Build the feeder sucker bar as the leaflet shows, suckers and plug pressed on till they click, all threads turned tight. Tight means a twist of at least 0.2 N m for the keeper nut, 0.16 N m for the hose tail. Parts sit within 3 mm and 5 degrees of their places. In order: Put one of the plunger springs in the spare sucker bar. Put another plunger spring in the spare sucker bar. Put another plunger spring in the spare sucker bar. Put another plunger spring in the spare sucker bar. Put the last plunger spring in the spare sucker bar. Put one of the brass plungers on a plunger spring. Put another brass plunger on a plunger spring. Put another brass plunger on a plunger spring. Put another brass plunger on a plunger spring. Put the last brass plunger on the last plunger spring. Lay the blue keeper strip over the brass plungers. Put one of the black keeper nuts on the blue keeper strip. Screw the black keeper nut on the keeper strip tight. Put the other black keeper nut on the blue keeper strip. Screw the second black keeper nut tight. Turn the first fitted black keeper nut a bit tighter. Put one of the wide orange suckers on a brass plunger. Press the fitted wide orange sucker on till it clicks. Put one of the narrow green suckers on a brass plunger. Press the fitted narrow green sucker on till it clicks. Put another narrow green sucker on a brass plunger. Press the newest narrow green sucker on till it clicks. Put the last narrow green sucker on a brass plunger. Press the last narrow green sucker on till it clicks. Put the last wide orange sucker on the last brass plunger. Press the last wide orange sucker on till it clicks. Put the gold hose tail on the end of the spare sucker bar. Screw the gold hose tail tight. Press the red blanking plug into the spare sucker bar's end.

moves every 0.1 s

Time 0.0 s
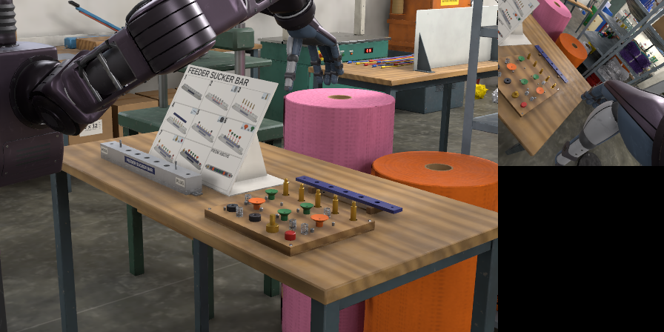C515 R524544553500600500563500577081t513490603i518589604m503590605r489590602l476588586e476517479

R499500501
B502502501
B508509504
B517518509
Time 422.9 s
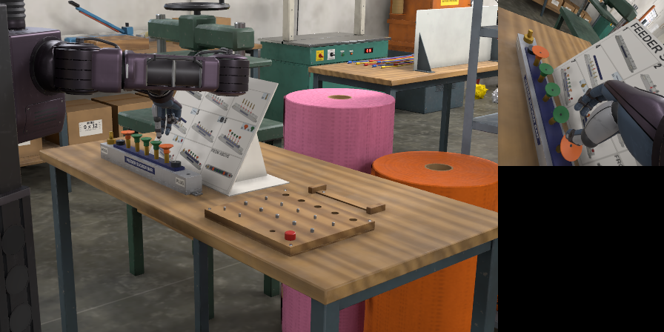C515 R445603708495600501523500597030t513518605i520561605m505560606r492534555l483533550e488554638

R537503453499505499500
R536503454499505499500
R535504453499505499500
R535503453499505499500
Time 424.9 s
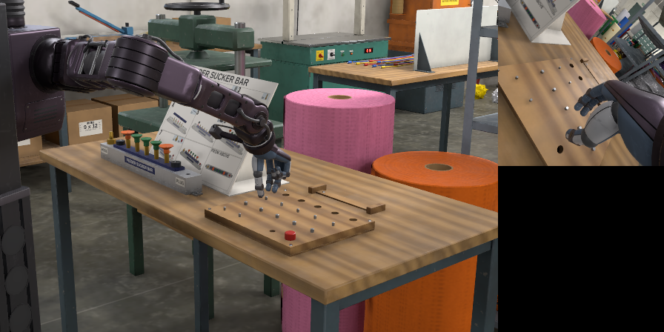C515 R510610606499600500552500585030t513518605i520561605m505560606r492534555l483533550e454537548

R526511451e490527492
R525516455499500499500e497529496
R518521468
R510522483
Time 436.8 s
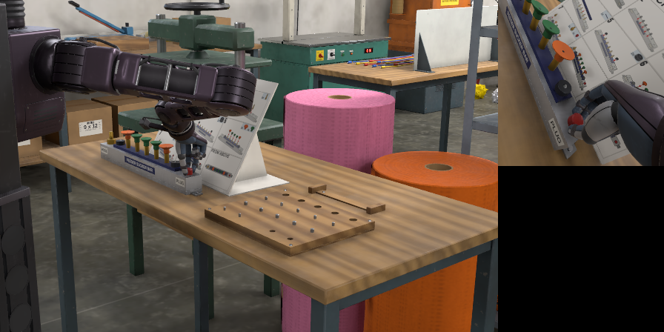C515 R462620684501600502535498594014t513525604i520552605m504552605r492536547l482535543e491558607

Rt501510497i499496499m500495498
Rt500499500i500499500m500499500
Rt500498500i500502500m500502500
Rt500496500i500504500m500504500
Rt500493500i500508500m500509500r500500501l500500501
Ri499508500m500507500r500498505l500499503
Rt500497500i500504500r500499503
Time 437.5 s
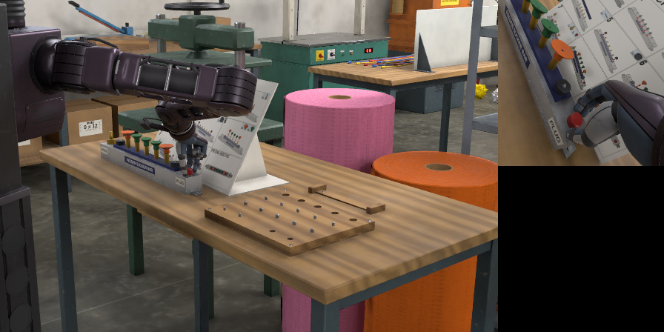C515 R463620684501600502536498593029t513518605i520559605m505560606r492536549l482535544e491558607

Rm501501499r500498505l500498504
R498493501t500501500r500499504l500500502
R499483500l500500501
R499471500500496500500t500489500i500512500m500512500l501500501
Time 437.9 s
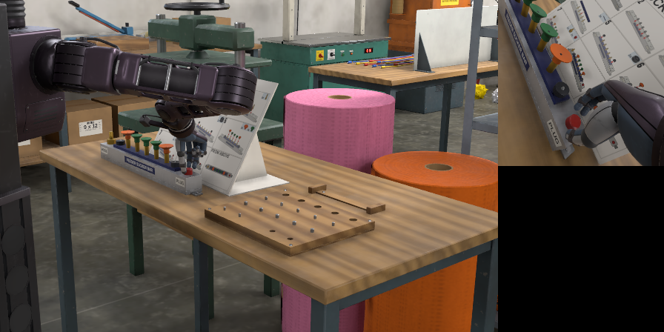C515 R462617684501600502536498593030t513518604i520560605m505561605r492534554l481534548e491557607

R499463500500490500500t500485500i500515500m500515500r500500501l501499502
R499459501500484500500t500487500r500500501l500500501
R500461500500481500500m500506500l500500501
R499465500500483500500l500500501
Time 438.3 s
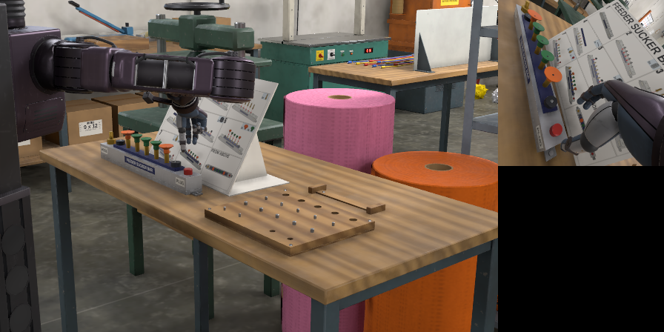C515 R462602684500600502517498599059t513504605i520575605m505575605r492534555l482533549e491550601

R499470500500489500500
R499478501500494500500
R499489501
hold
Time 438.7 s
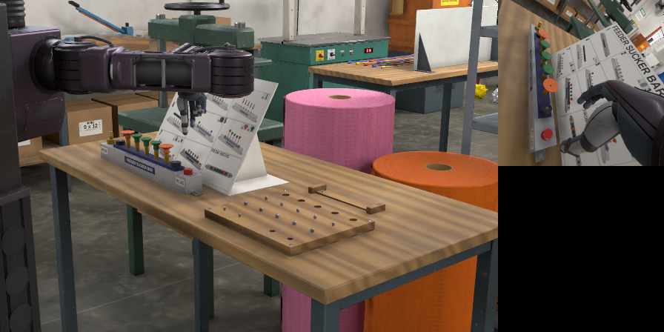C515 R462593684500600502506498600060t513503605i520575605m505576605r492534555l482533550e491548599

R499500500
hold
hold
hold
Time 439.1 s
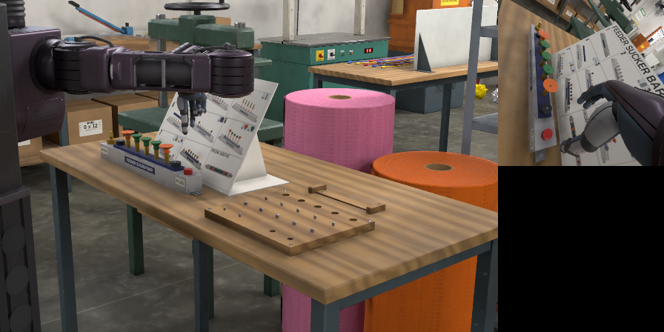C515 R462593684500600502506498600060t513503605i520575605m505576605r492534555l482533550e491548599

hold
hold
hold
hold
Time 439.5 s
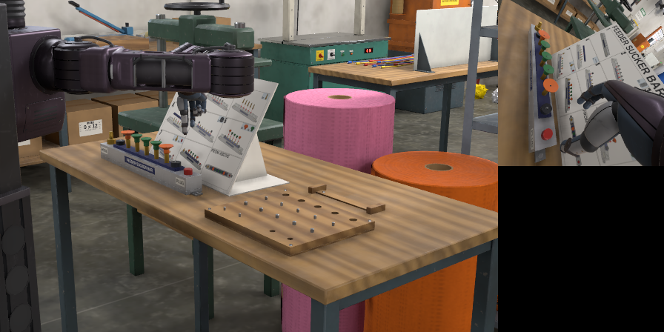C515 R462593684500600502506498600060t513503605i520575605m505576605r492534555l482533550e491548599

done
